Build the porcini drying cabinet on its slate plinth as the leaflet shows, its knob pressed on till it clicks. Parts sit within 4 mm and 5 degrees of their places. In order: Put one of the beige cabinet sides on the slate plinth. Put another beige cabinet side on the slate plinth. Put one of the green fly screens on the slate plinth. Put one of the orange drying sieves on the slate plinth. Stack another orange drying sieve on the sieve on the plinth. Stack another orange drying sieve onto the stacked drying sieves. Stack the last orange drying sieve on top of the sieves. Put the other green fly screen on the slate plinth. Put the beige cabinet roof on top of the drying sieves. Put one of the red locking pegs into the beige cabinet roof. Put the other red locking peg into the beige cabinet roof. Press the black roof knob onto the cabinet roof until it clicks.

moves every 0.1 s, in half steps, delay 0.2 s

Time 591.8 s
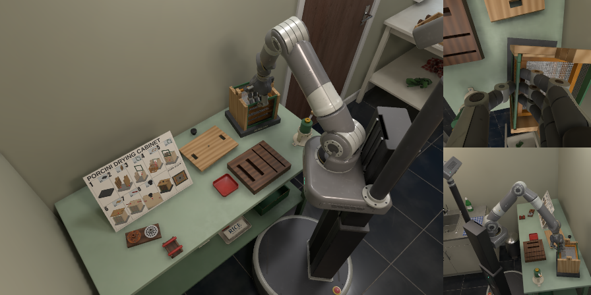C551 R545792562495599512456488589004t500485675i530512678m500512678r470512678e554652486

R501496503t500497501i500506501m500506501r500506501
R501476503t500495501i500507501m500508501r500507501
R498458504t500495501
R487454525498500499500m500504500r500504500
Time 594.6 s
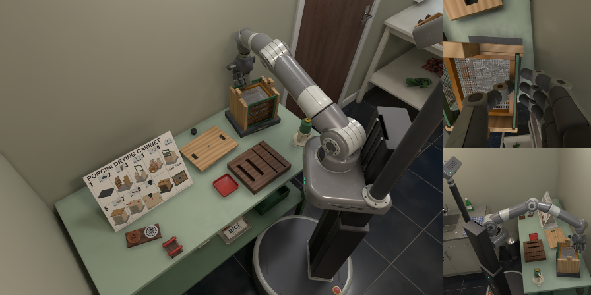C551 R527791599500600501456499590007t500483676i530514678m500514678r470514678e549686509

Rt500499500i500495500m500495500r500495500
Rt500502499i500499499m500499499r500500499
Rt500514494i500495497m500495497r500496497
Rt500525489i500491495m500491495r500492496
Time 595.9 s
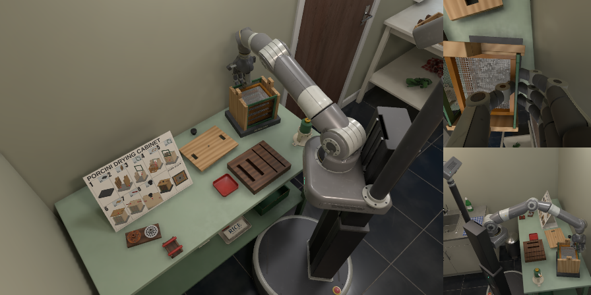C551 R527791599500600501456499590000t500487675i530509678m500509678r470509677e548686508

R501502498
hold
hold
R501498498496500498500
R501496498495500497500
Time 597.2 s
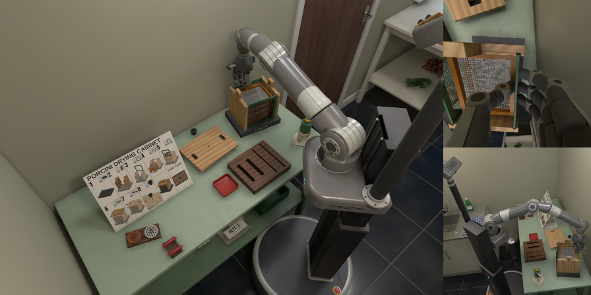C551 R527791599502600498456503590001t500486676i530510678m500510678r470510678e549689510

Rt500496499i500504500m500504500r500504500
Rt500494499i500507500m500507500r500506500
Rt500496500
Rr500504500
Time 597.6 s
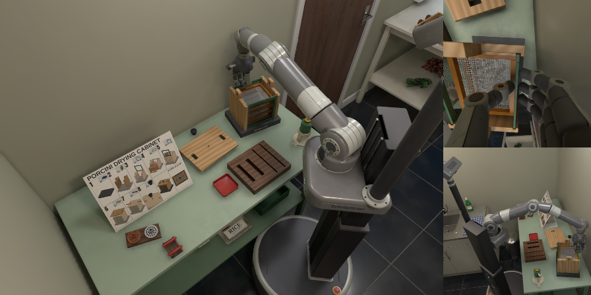C551 R527791599502600498456503590010t500481675i530514678m500514678r470514678e549689510

hold
hold
hold
R499476497t500498500i500502500m500502500r500502500
R497452494502498501500
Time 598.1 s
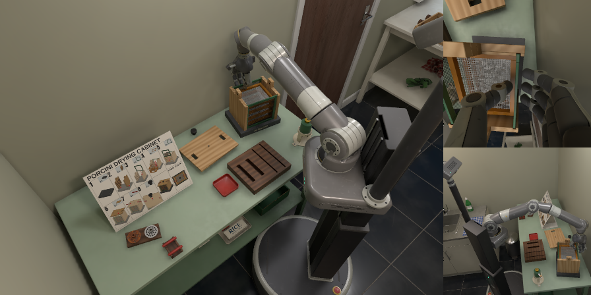C551 R527791599502600498456503590016t500479676i530518678m500518678r470518678e549689510

R493442478509496505500
R488446459516496509500
R485448449520496509500
R481448442524496511500
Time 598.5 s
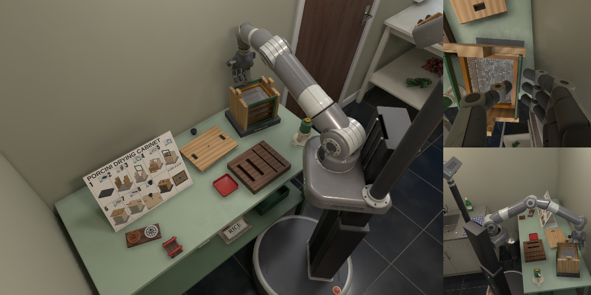C551 R525780594498600504454495589020t500477676i530520678m500520678r470520678e548674502

R478448436526496514500
R474462422527494517500
R466480411527492517500
R456494408525492518500
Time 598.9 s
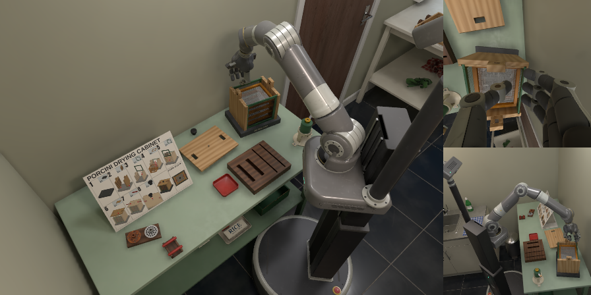C551 R521770583488597521453476585020t500477676i530520678m500520678r470520678e549657487

R447502413520492518500
R443516420514492512500
R441532423506492506500
R445554434496492498500
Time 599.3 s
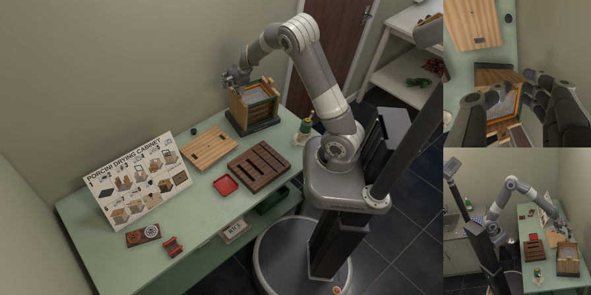C551 R509770561473589538453454575020t500477676i530520678m500520678r470520678e558640471

R452572445487494491500
R456584451483494486500
R458584455483492484500
R459584453483492484500
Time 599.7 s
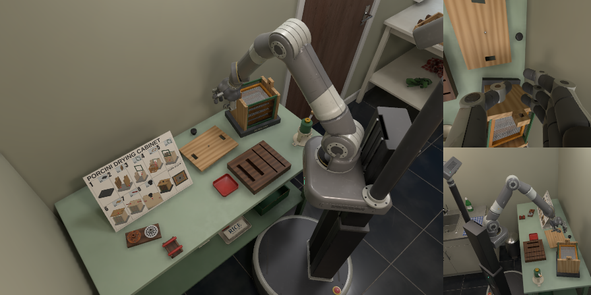C551 R498785547476593530446462575020t500477676i530520678m500520678r470520678e546647469

R459584453483494484500e427570492
R458584455483492484500e431576493
R458584455483492484500
R461582454483494484500
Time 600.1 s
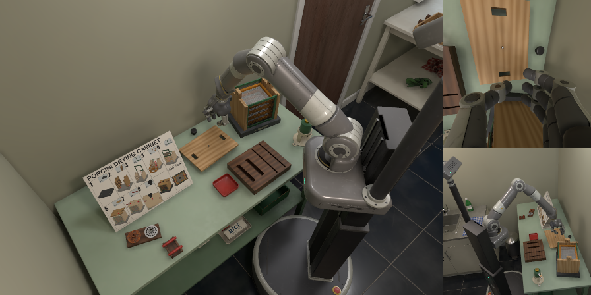C551 R490802538486597518439477576020t500477676i530520678m500520678r470520678e534658468

R464578458484494487500
R469564465485494490500
R478546474490496493500
R488526484496498495500
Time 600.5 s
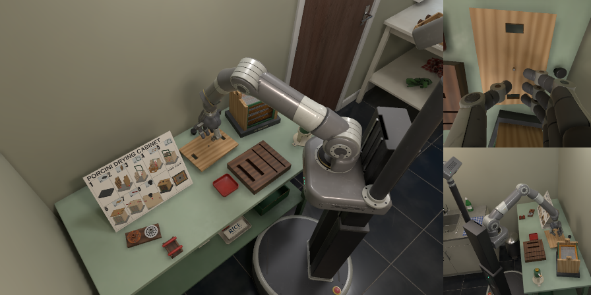C551 R481821527498600504433496574020t500477676i530520678m500520678r470520678e520680468

hold
hold
hold
Rr500501500
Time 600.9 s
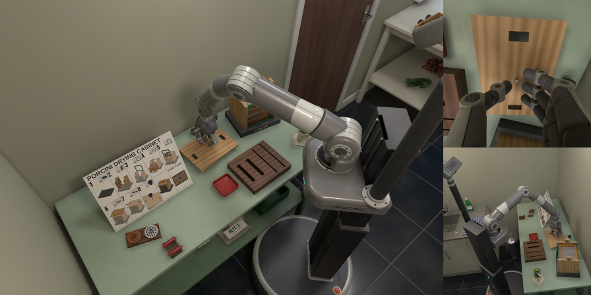C551 R480824525500600502433499574020t500477676i530520678m500520678r470520678e518684468

Rt500490503i500510502m500510502r500511503
Rt500460505i500540504m500540504r500539504
Rt500427496i500574495m500574495r500563499
Rt500420483i500577486m500577486r500582483
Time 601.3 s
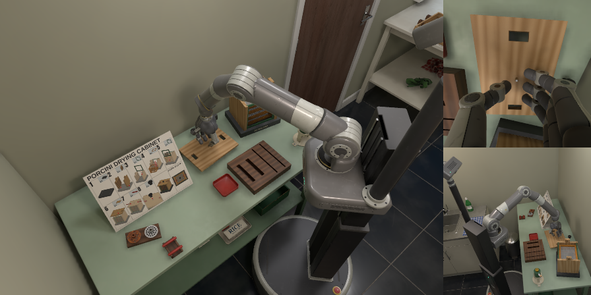C551 R480824525500600502433499574028t500473677i530525679m500525679r470525679e518684468

Rt500434475r500559482
Rt500461478i500535482m500535482r500539481
Rr500517489
Rt500491494
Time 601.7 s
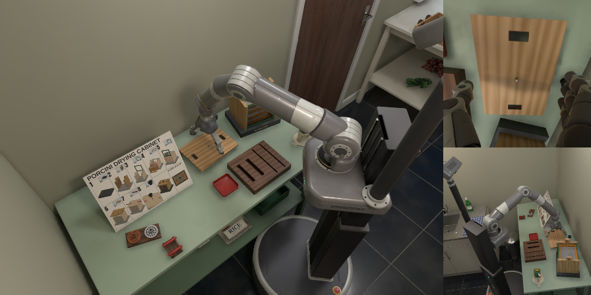C551 R480824525500600502433499574152t500393666i530604669m500604669r470606668e518683468

hold
Rt500502501i500499500m500499500r500499500
R500516500t500506504i500499500m500499500r500499500
R498538499497500501500t500504503
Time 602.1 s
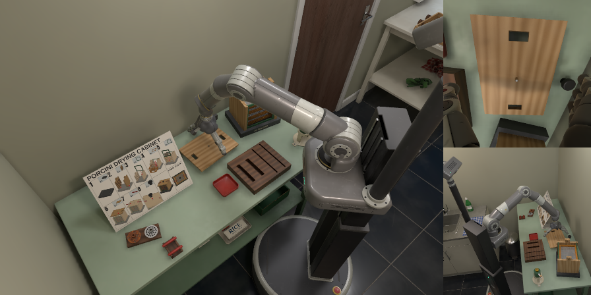C551 R480824525500600502433499574152t500381657i530618661m500618661r470618661e518683468

R500550500t500502502r500500501
R501548503t500508505i500496502m500497502r500496502
R500544500499500502500t500514509i500493505m500493505r500492505
R499538497
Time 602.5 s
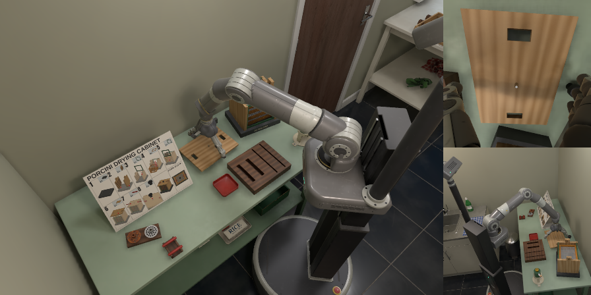C551 R480833525500600501432500574152t500385660i530617661m500617661r470617661e517689470

R500522500t500494496i500500499m500499500r500501499
R501508503t500489493i500503498m500502498
Rt500488491
Rt500494496
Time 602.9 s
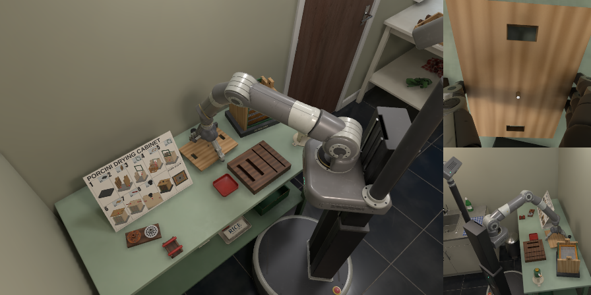C551 R479839525499600500432499574152t500389663i530612664m500612664r470612664e517695473

Rt500499499
hold
R499500502500502500500t500503503i500499500m500499501r500498501
Rt500511509i500491506m500490507r500490507
Rt500513510i500489508m500488508r500488509
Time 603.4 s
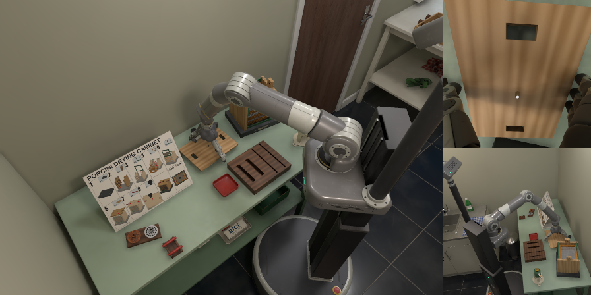C551 R479839525499600500433499574152t500384659i530614663m500614663r470614663e517695473

Rt500515511i500489508m500490507r500488509
Rt500501501i500486509m500499501r500500499
Rt500509505i500496501m500495502r500495502
Rt500522510i500490504m500488505r500488505
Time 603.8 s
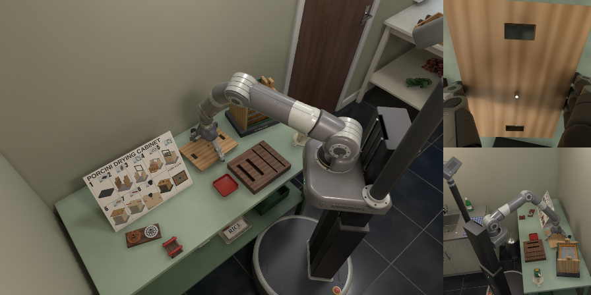C551 R479839526499600500433499574152t500391666i530607668m500607668r470607668e517695473

Rt500536515i500484506m500481508r500482508
Rt500537515i500483508m500481509r500481509
R500490500t500535514i500483508m500481509r500481509
R500476500i500483508
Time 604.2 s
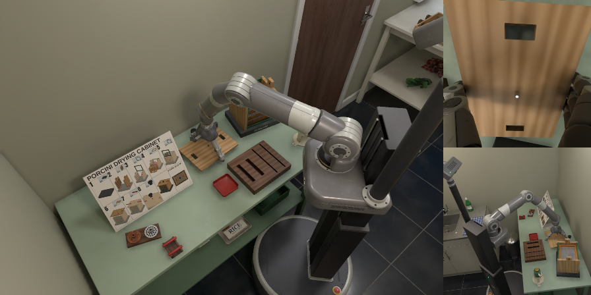C551 R479839526499600500433499574152t500393666i530605668m500605668r470605668e517695473

R499464502m500480509
R500456500i500482508r500480509
R500468500
R500486500
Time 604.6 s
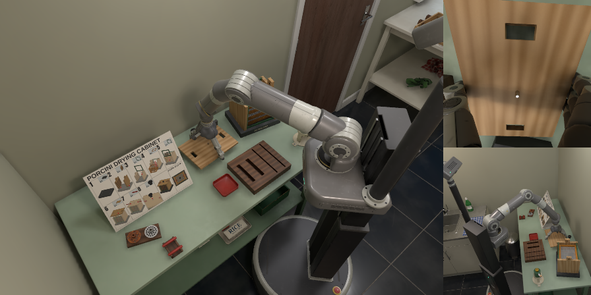C551 R479834526499600500433499574152t500394667i530606668m500606668r470606668e517691472

hold
hold
R505474503504502505500
R511446506509502509500
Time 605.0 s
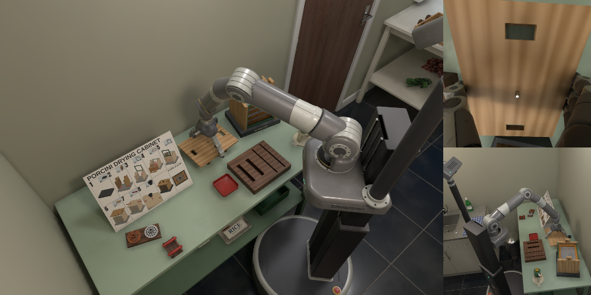C551 R479831526499600500433499574152t500394667i530606668m500606668r470606668e518689471

R515418510512504516500
R519404510515506519500e543402483
R522396514515506519500
R520398513516506517500
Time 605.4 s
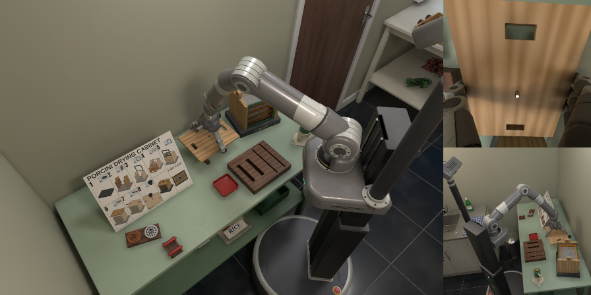C551 R482815528488599510436485576152t500394667i530606668m500606668r470606668e525671468

R519398515516508517500
R520396513515508519500t500533513m500479509r500479509
R526400519515506519500
R537408529516506517500
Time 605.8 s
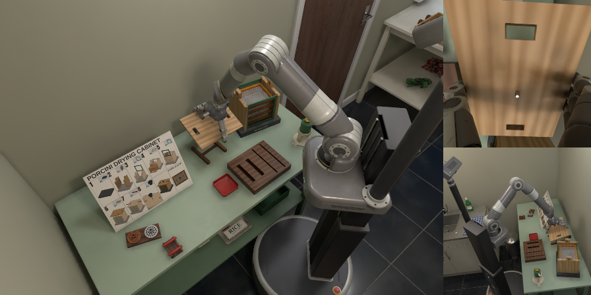C551 R486793531474594523444466576152t500393667i530605668m500605668r470605668e540650466

R551428544512508511500
R564450557509510505500
R571474566505510498500
R574492569501508494500
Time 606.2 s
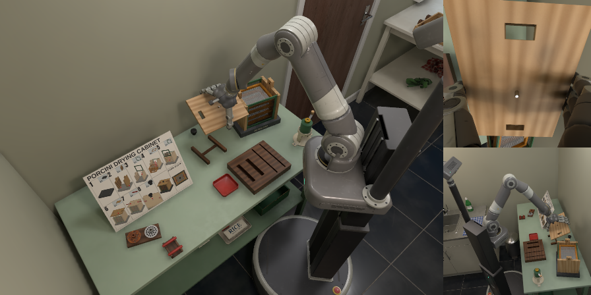C551 R497776541467588534453454575152t500393666i530605669m500605669r470605668e557639467

R575498572496506491500
R577498573491508486500
R577498573484508483500
R574496574478508481500
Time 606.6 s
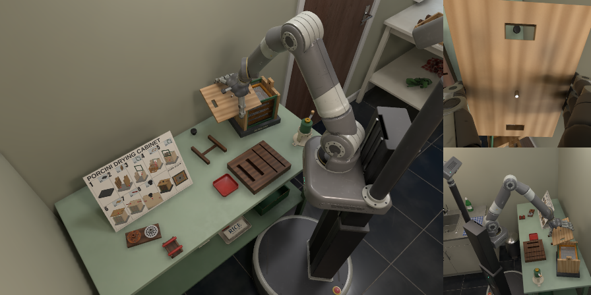C551 R514776557476591533454459579152t500393666i530605669m500605669r470605668e558640472

R575496577475508480500
R576496575473508479500
R575496572472506480500
R567500566475506484500
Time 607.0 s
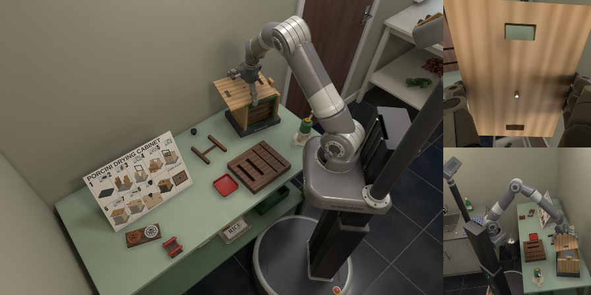C551 R531775573492598516454482587152t500393666i530605669m500605669r470605668e553650483

R546512545482504491500i500484507
R523522521491502495500
R506514506
R498502499500500500500
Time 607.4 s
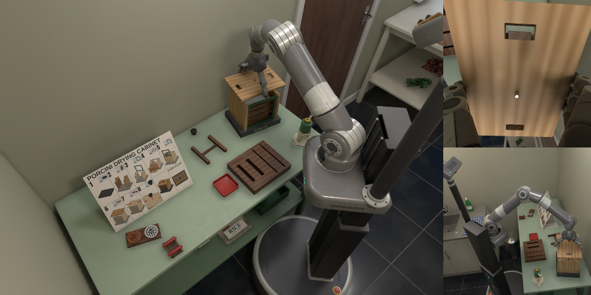C551 R541778584500600501456499590152t500393666i530605669m500605669r470605668e553660495

hold
hold
hold
R501500498
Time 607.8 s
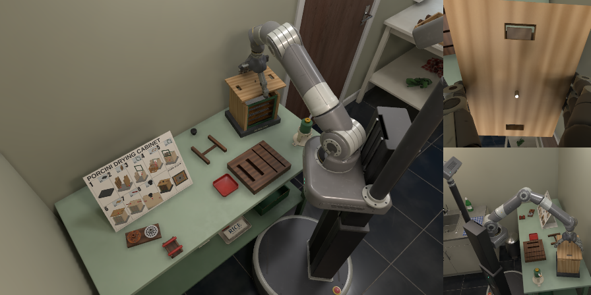C551 R541779584501600501456500590152t500393666i530605668m500605669r470605668e553663497

R502506496
R504510497500502500500
R500508500
R500506500
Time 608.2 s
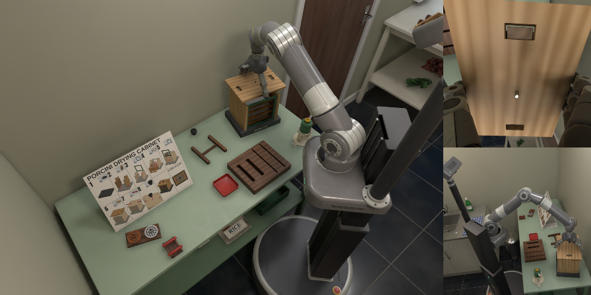C551 R542781584501600501456500590152t500393666i530605668m500605669r470605668e553663497

R501508498
R501508498
R500508500
R500508500
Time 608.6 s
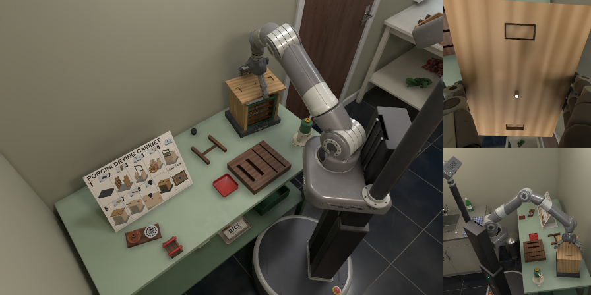C551 R542783583501600501457500590152t500393666i530605668m500605669r470605668e552664498

R501508498
R501508498
R500508500
R500508500
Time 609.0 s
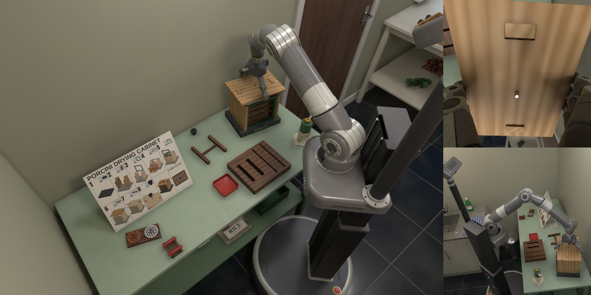C551 R542786583501600501457500590152t500393666i530605668m500605669r470605668e552666499

R500508500
R501508498e494506499
R501508498
R500508500
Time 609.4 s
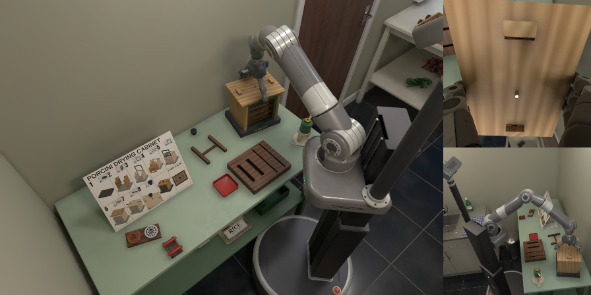C551 R542788584501600501457500590152t500393666i530605668m500605669r470605668e551667499

R500506500
R500506500502500501500
R501504498
hold
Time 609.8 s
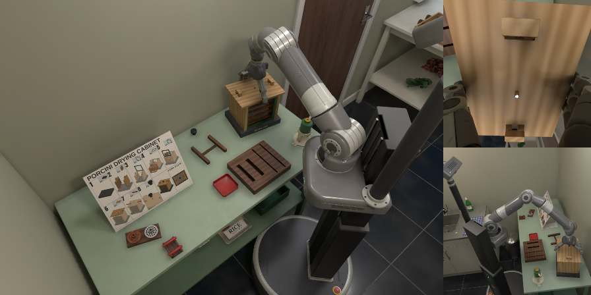C551 R542790584501600501457499590152t500393666i530605668m500605669r470605668e551668500

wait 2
R500502500t500518509i500492504m500489506r500489506
Rt500502501i500499501m500499501r500499501
Rt500499499i500501499m500501499r500501499
Rt500498498i500503498m500502498r500502498
Rt500497498i500503497m500503497r500503497
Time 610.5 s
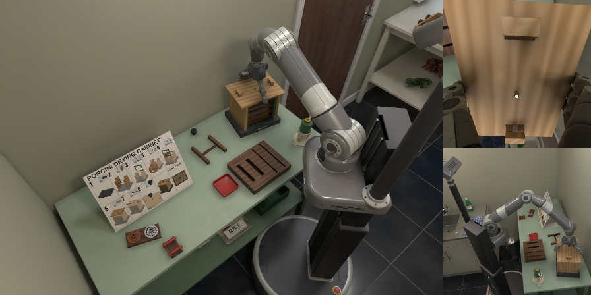C551 R542791584500600501457499590152t500391665i530606668m500606668r470606668e551668500

Rt500495496i500506496m500506496r500506496
R500498500t500494495m500506496r500506496
Rt500496496i500505497
Rt500498498
